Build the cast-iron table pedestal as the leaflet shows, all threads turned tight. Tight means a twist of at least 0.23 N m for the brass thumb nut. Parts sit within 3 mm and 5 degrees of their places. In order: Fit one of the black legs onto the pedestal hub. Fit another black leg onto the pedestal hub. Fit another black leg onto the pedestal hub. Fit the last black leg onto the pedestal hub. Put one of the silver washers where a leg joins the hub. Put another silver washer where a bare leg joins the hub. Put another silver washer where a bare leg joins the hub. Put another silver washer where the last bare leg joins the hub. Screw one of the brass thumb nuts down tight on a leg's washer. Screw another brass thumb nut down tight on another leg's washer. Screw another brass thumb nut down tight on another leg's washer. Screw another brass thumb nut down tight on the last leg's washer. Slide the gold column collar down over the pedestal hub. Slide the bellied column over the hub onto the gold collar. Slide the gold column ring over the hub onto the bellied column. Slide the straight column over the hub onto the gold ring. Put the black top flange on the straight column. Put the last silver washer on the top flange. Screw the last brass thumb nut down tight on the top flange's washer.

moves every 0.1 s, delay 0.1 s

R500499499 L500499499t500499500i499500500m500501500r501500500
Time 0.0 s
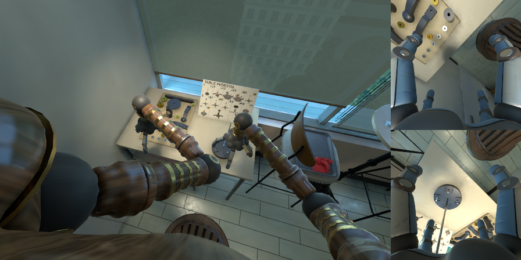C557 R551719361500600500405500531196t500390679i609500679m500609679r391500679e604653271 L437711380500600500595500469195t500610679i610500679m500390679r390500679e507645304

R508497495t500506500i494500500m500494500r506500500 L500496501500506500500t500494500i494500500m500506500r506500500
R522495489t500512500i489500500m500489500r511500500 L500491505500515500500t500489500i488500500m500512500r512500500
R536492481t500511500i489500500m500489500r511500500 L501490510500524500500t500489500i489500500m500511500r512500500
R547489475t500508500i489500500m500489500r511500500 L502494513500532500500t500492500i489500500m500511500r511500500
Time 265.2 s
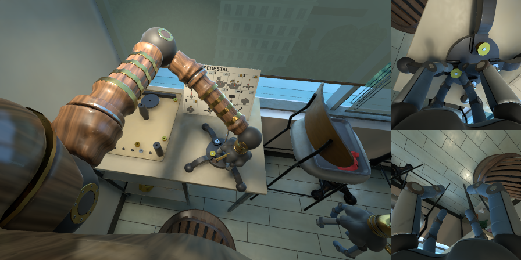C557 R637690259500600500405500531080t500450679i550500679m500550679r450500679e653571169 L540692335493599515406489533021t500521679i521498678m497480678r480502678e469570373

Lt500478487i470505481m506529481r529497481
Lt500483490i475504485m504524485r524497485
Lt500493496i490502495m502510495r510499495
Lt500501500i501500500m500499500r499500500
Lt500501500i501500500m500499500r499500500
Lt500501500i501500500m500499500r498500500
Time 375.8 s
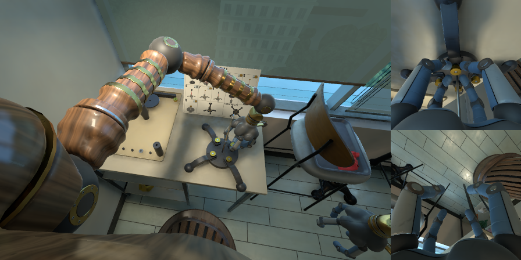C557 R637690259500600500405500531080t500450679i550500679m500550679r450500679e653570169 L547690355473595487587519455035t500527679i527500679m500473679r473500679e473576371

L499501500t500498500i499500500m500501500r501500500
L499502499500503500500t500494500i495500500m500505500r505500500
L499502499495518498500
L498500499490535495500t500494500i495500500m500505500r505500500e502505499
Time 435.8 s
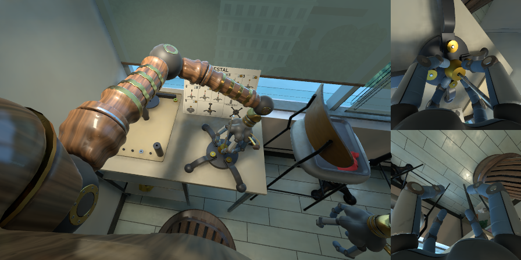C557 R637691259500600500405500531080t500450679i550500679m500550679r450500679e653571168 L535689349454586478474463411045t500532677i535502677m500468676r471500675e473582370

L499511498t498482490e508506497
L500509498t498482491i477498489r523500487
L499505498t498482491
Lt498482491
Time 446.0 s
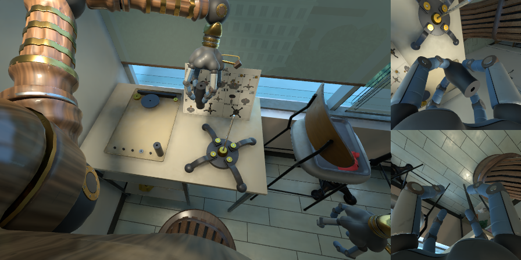C557 R637690259500600500405500531080t500450679i550500679m500550679r450500679e654571168 L505617370484589456546467417048t500534678i535500679m500466678r467500678e418534369

L527464454497487500500e505495500
L525465453497488500500e503501501
L525470460496489500500e509498501
L529477473497491500500e518508506
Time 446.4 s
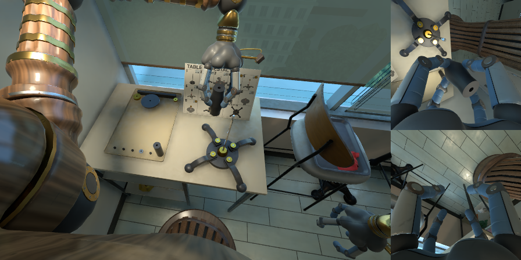C557 R637690259500600500405500531080t500450679i550500679m500550679r450500679e654571168 L518603350492587451560465428048t500534678i534501679m500467678r467499678e420529369

L529488488498495499500e521517509
L522499501498498499500t500479490i468498483r529505485
L512503505
L503501503
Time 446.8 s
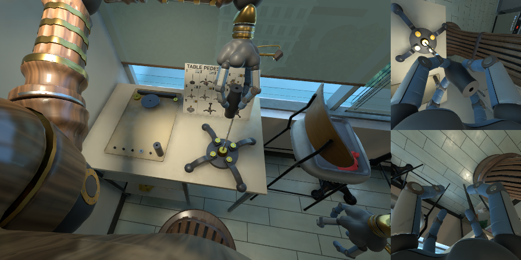C557 R637690259500600500405500531080t500450679i550500679m500550679r450500679e654571168 L529600346495586449565464433048t500534678i535501679m500467678r467500678e428533371

hold
hold
hold
hold
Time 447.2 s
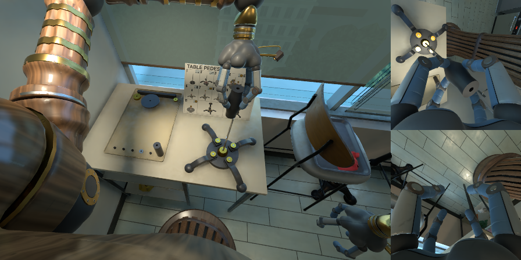C557 R637690259500600500405500531080t500450679i550500679m500550679r450500679e654571168 L530600347496586449565463433048t500534678i535501679m500467678r467500678e429534372

hold
hold
L499497500i468497483m503529485r529506485
hold
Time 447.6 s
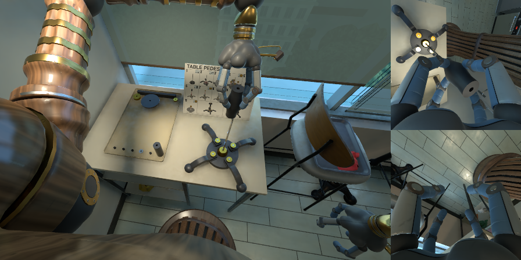C557 R637690259500600500405500531080t500450679i550500679m500550679r450500679e654571168 L530600347496586449565463433048t500534678i535501679m500467678r467500678e429534371

hold
hold
L503502502502499499500
L508507504504499499500
L508508504504499499500
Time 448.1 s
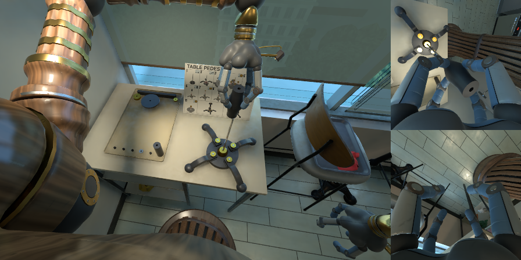C557 R637690259500600500405500531080t500450679i550500679m500550679r450500679e654571168 L532602348497587450565464433048t500534678i534501679m500467678r467500678e429534372

L504506502
L500503501
L498500500
Li468496482m504529485r529507484
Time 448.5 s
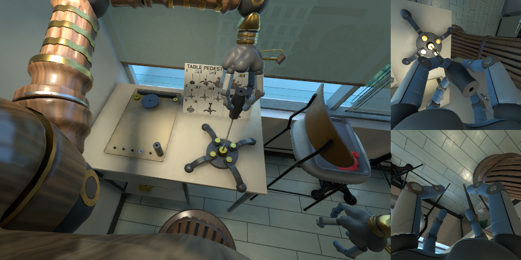C557 R637690259500600500405500531080t500450679i550500679m500550679r450500679e654571168 L534605349497588453566466433048t500534678i534501679m500467678r467500678e431535372

L498499500
L498499499501500500500
hold
L499498498
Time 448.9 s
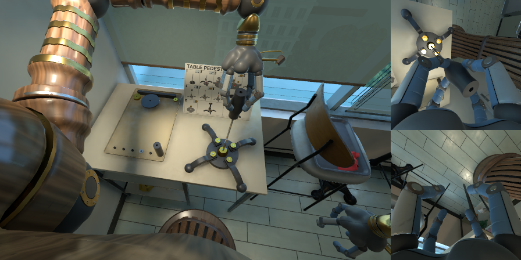C557 R637690259500600500405500531080t500450679i550500679m500550679r450500679e654571168 L534606349497588453566466432048t500534678i534501679m500467678r467500678e431535372

hold
L499499499
L499499500
L499499501
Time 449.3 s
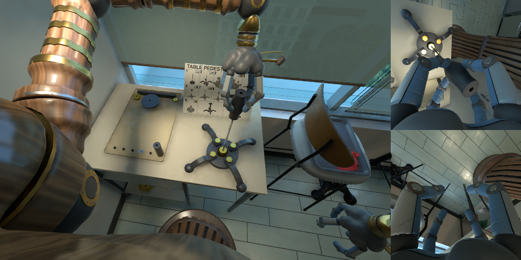C557 R637690259500600500405500531080t500450679i550500679m500550679r450500679e654571168 L534606349497588453566466432048t500534678i534501679m500467678r467500678e432535372

hold
L498498500m505529485
L497498500
L497500499
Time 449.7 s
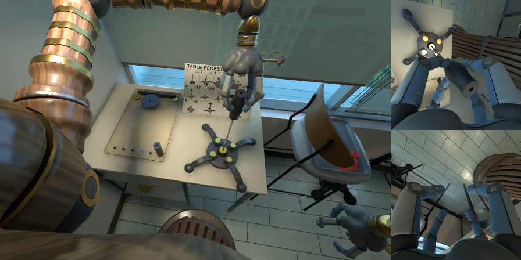C557 R637690259500600500405500531080t500450679i550500679m500550679r450500679e654571168 L534607349497588453566466432048t500534678i534501679m500467678r467500678e432536372

L498501498
hold
hold
hold
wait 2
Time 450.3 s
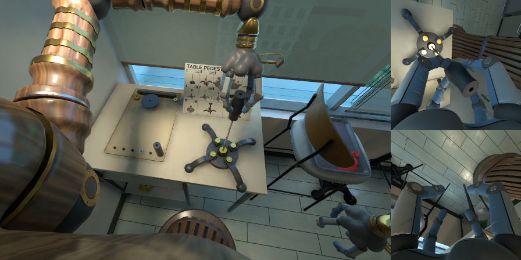C557 R637690259500600500405500531080t500450679i550500679m500550679r450500679e654571168 L534608349497588453566466432048t500534678i534501679m500467678r467500678e431536372

hold
L497497499i468495482m506528485r529508485
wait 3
L499506499
L499517499
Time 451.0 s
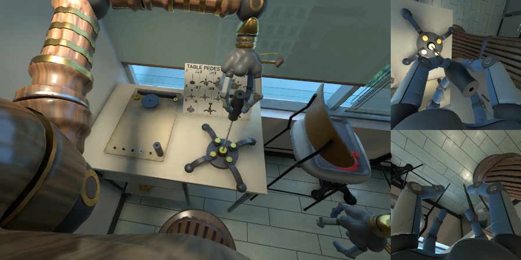C557 R637690259500600500405500531080t500450679i550500679m500550679r450500679e654571168 L533608349497588453566466432048t500534678i535501679m500467678r467500678e431536372

L498527500e505516504
L498536500e504518504
L498540499e504522504
L498542499e505525504
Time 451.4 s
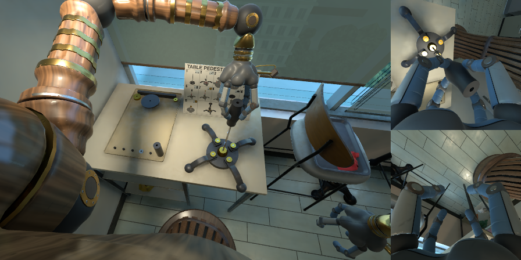C557 R637690259500600500405500531080t500450679i550500679m500550679r450500679e654571168 L533620349497588453566466433048t500534678i534501678m499467678r466501678e432543374

L498542499e505524503
L498543499e507525503
L499543499e506526502
L498543500e507525502
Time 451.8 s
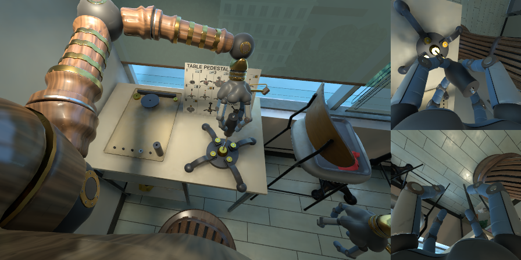C557 R637690259500600500405500531080t500450679i550500679m500550679r450500679e654570168 L533640349497588453566466433048t500534678i534501678m500467678r467501678e434553375

Re501501503 L498543500e507526501
L499541499e507525500
L499544499e508527500
L498540500i468495482m508528485r529508484e507525499
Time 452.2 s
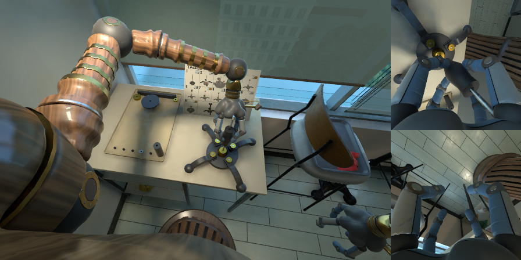C557 R637691259500600500405500531080t500450679i550500679m500550679r450500679e654572168 L533661349497588453566466433048t500534678i534500678m500467678r467501678e436567376

L498529499e506519499
L499515500e504510499
L499511499e503508499
L499507499e505503500
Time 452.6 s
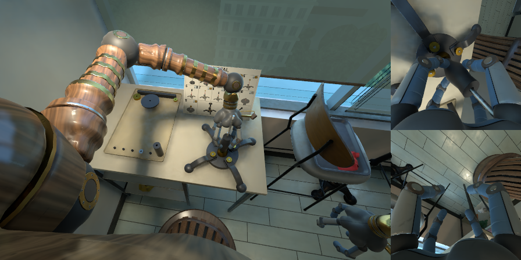C557 R637690259500600500405500531080t500450679i550500679m500550679r450500679e653571168 L533675349497588453566466433048t500534678i534500678m500467678r467501678e438574375

hold
L499498500
hold
hold
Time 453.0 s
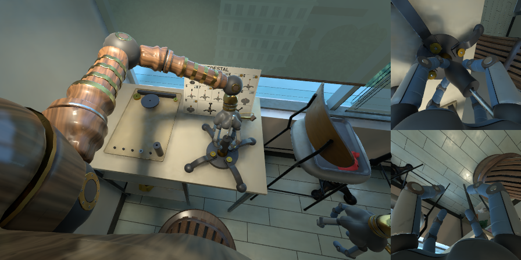C557 R637690259500600500405500531080t500450679i550500679m500550679r450500679e653571168 L533677349497588453566466432048t500534678i534500678m500467678r467501678e439574375

L498499499t500484493i475496487m504521490r522504489
Lt500494498i491498497m502508497r508502497
Lt500501500i501500500m500499500r499500500
Lt500501500i501500500
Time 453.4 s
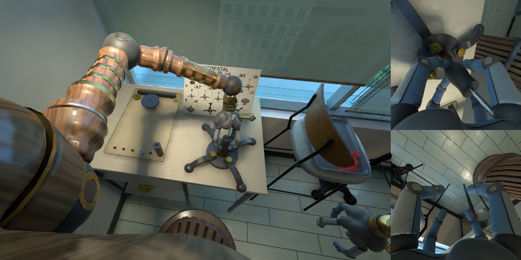C557 R637690259500600500405500531080t500450679i550500679m500550679r450500679e654571168 L533677349497588453566466432050t500535679i535500679m500466679r466500679e439575375

Lt500502500i501500500m500499500r499501500
Lt500502499i501500499m500499499r498501499
Lt500506500i505500500m500495500r494501500
Lt500511500i512500499m501487499r488500500
Lt500515500i516500500m501484500r484500500
hold
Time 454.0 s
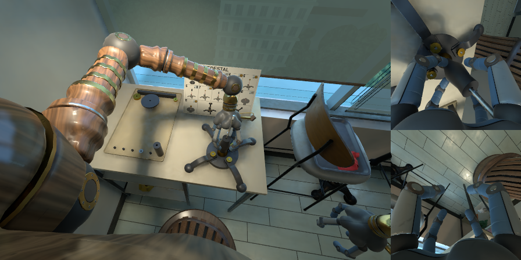C557 R637690259500600500405500531080t500450679i550500679m500550679r450500679e654571168 L533677349497588453566466432065t500543679i542501679m500459678r459501679e439575375

Lt500505500
hold
L499497500
L499488503
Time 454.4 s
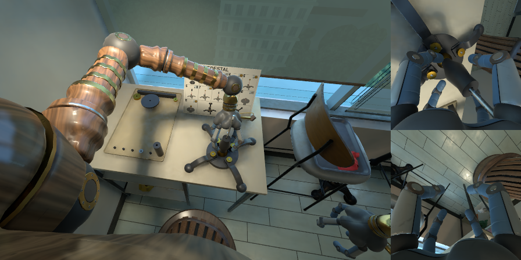C557 R637690259500600500405500531080t500450679i550500679m500550679r450500679e654571168 L533677349497588453566466432087t500553678i554501679m500447678r447501678e439575375

L499478509
L499473520
L500474531e503487501
L497478541e504490501
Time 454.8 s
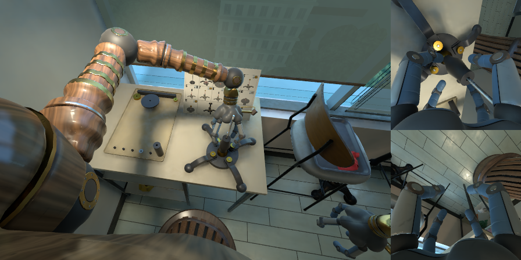C557 R637690259500600500405500531080t500450679i550500679m500550679r450500679e654571168 L534669354497588453565466432087t500553678i554501679m500447678r446501678e438571376

L491483546501499499500e500492501
L476491543503498498500e482494499
L459499538506497497500e462494496
L448505535507496496500e454495494
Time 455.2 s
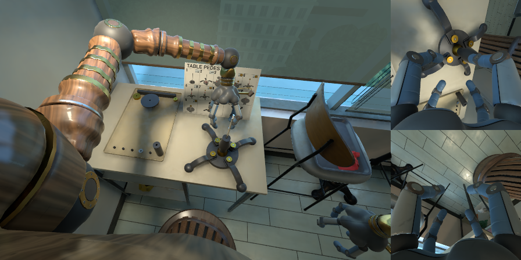C557 R637690259500600500405500531080t500450679i550500679m500550679r450500679e653571168 L529662372499589455566466433087t500553678i554501679m500447678r446501678e434566376

L445507533507495496500e452497491
L446506533507495496500e451499488
L447506534507495495500e453500486
L446508533507495496500e457503485
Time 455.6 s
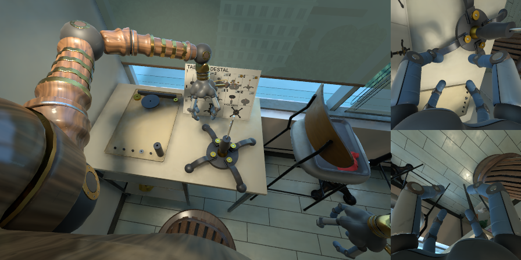C557 R637690259500600500405500531080t500450679i550500679m500550679r450500679e654571168 L507665389508593465569469434087t500553678i554501679m500447678r446501678e412564371

L446506535507495496500e459502483
L445508534507495495500e463505483
L445508533507495495500e465507482
L446507533507495495500e467508481
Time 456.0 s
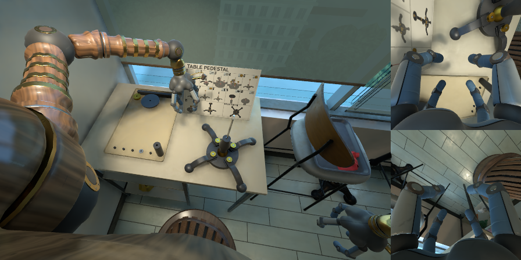C557 R637690259500600500405500531080t500450679i550500679m500550679r450500679e654571168 L484669404517595475571470436087t500553678i554501679m500447678r446501678e393566364

L446507534506495495500e472511482
L446507533506495495500e474512481
L446508533507495495500e477513482
L446508533507495495500e480516483
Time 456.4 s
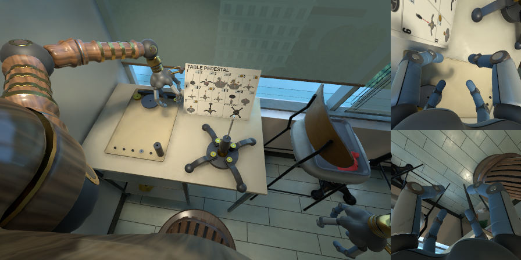C557 R637691259500600500405500531080t500450679i550500679m500550679r450500679e654571168 L461673420527595485574470439087t500553678i554501679m500447678r446501678e379571355

L447507534506495495500e487517488
L447507534506495495500e491517490
L447507533506495495500e494519491
L447507533507495495500e498521495
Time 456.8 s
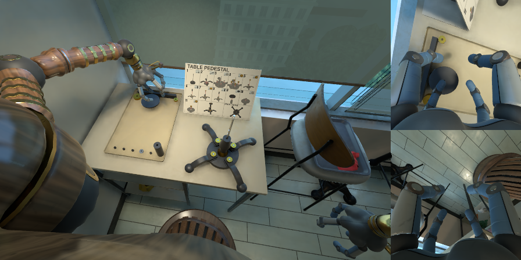C557 R637690259500600500405500531080t500450679i550500679m500550679r450500679e654571168 L438676436535594496575469442087t500553678i554501679m500447678r446501678e372577348

L448509533506495495500e505521499
L450510532506495495500e511521504
L455512529506495495500e516520508
L469517520504497497500
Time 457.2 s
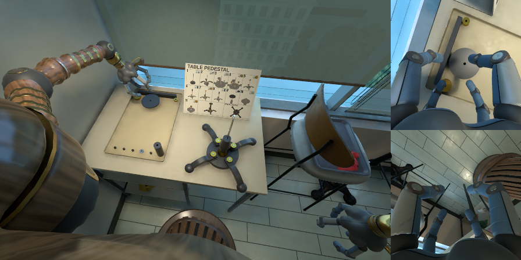C557 R638690259500600500405500531080t500450679i550500679m500550679r450500679e655571168 L415679451543590506576467445087t500553678i554501679m500447678r446501678e373586347

L485520510502498499500
L496513504
hold
L501498499501500501500
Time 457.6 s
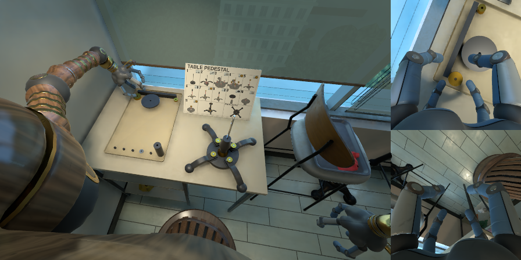C557 R638690259500600500405500531080t500450679i550500679m500550679r450500679e655571168 L405687457546588510577466446087t500553678i554501679m500446678r446501678e380593350

hold
hold
hold
L501499499
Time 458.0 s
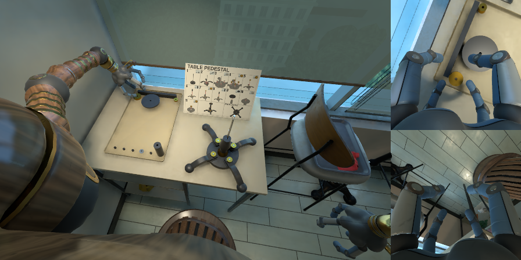C557 R638690259500600500405500531080t500450679i550500679m500550679r450500679e655571168 L405687457546588511577467446087t500553678i554501679m500446678r446501678e380593350

L502499499
L502499499
hold
hold
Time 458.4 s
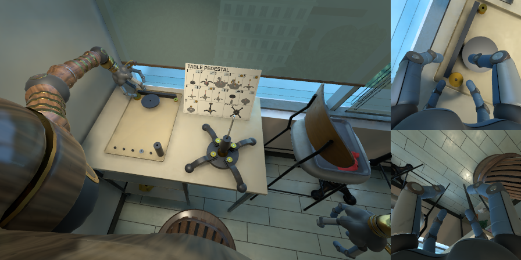C557 R637690259500600500405500531080t500450679i550500679m500550679r450500679e654571168 L406687458546588511577467446087t500553678i554501679m500446678r446501678e380593350

L499508498500499500500
L499517498
L499518498501499500500
L499515499
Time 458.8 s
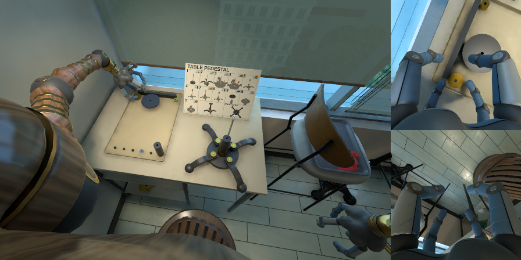C557 R637690259500600500405500531080t500450679i550500679m500550679r450500679e655571168 L406692457546588511578467447087t500553678i554501679m500446678r446501678e382595351

L499511499500499500500
L501510498
L500508498
L500507499
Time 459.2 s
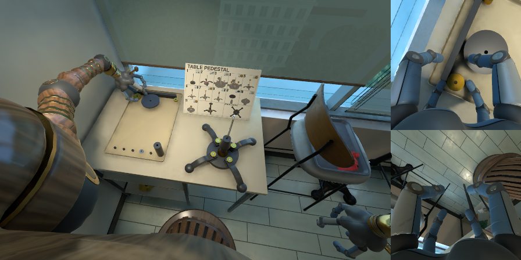C557 R637690259500600500405500531080t500450679i550500679m500550679r450500679e654571168 L406697457546588512578466448087t500553678i554501679m500446678r446501678e385599351

hold
L500501499
Lm499498501
L500500498
Lm498497501
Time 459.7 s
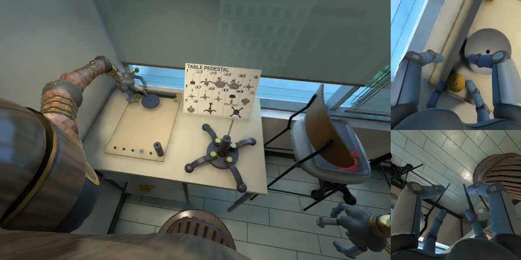C557 R637690259500600500405500531080t500450679i550500679m500550679r450500679e654571168 L405699458545588512578467447085t500553678i554501679m501448678r446501678e386600352

Lm498497501
Lt500498500i498499500m499501501r502499500
Lt500493500i492499500m499504500r507499500
Lt500491500i490500500m499505500r510500500
Lt500496500i495500500m499505500r504500500
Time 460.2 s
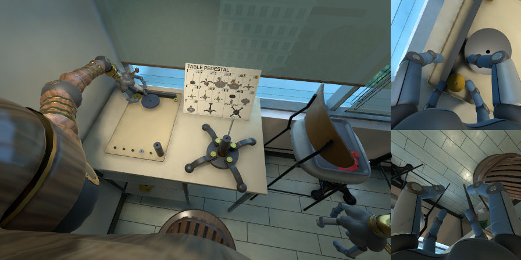C557 R637690259500600500405500531080t500450679i550500679m500550679r450500679e654571168 L405699458545588512579467447081t500550678i552500679m501450679r449500678e386600352

Lt500497500i496500500m499500500r498500500
Lt500499500i497500499m499504499r503500499
Lt500496499i493500498m499509498r509500498
Lt500495498i492500497m499511497r511500497
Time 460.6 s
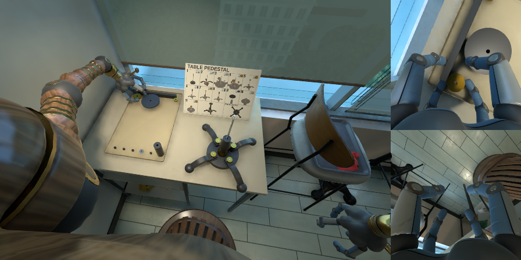C557 R637690259500600500405500531080t500450679i550500679m500550679r450500679e655571168 L406699457545588512578467448073t500544678i545500678m501452679r452500678e386600352

hold
Lt500498499r507498498
Li499500500
hold
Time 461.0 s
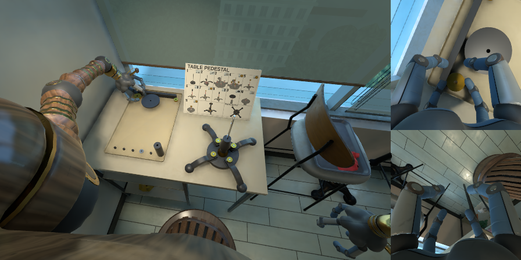C557 R638690259500600500405500531080t500450679i550500679m500550679r450500679e655571168 L405699457545588512579467448067t500540676i537500676m502453679r456503678e386600351

L501498498
L500498496
L499498492
L499498489
L498498486e485497490
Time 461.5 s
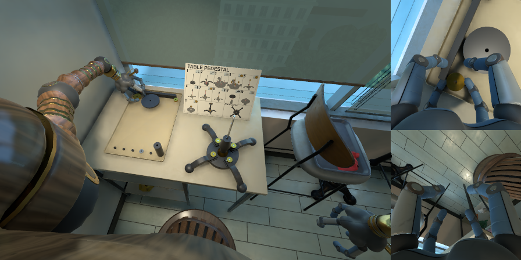C557 R637690259500600500405500531080t500450679i550500679m500550679r450500679e654571168 L405699456545588512579467448067t500540676i539499677m503453678r457502678e384600350

L498498486e486496491
L498498488
L499498493
hold
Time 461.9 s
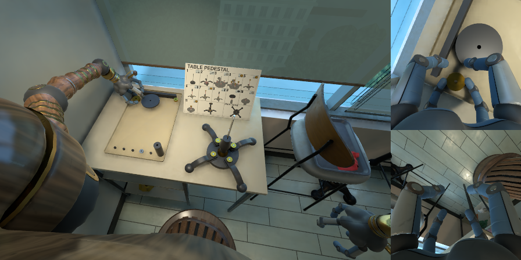C557 R638690259500600500405500531080t500450679i550500679m500550679r450500679e655571168 L404699451545588512578467448065t500540676i537500676m503455678r457503678e377599345

hold
hold
L501498490
L503498480
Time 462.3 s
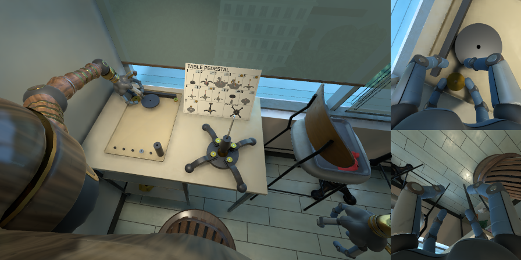C557 R637690259500600500405500531080t500450679i550500679m500550679r450500679e655571168 L404699450546588512578467448065t500540676i537500676m503455678r457503678e376599345

L503498475
L504497475
L504498476
L504499476e484496483
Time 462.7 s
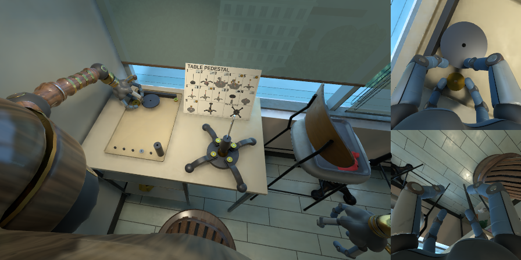C557 R638690259500600500405500531080t500450679i550500679m500550679r450500679e655571168 L406699440545588512579467448065t500540676i537500676m503455678r457503678e367599336

L504499476e485495484
L503498476e486497483
L503498477e487497483
L503498479
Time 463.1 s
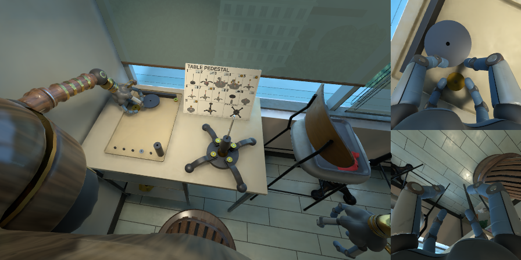C557 R638690259500600500405500531080t500450679i550500679m500550679r450500679e655571168 L408699430545588512579467448065t500540676i537500676m503455678r457503678e359597327

L502498487
hold
hold
hold
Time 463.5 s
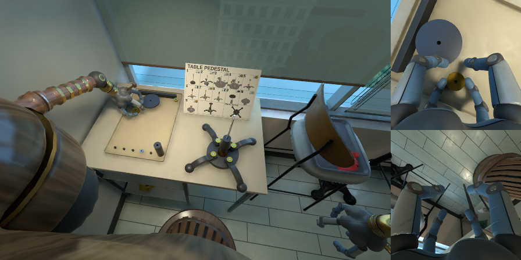C557 R638690259500600500405500531080t500450679i550500679m500550679r450500679e655571169 L408699426545588512578467448065t500540676i537500676m503455678r457503678e356596323

hold
hold
Lt500502500i502500500m497505498r503497498
Lt500508502i509500502m497498500r497497500
Lt500512502i515500503m497492501r492497501
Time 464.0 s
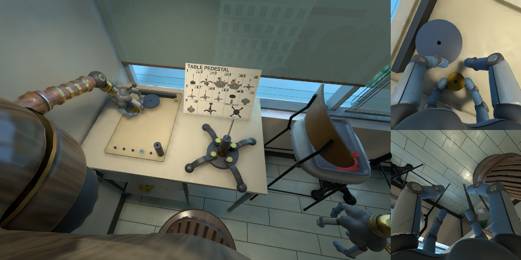C557 R638690259500600500405500531080t500450679i550500679m500550679r450500679e655571169 L408699426546588512578467448066t500541677i538500676m503455678r456503678e356597323

Lt500511502i514500502m498492501r491497501
Lm498492501r492498501
Lm499497500r496499500
Lr499500500
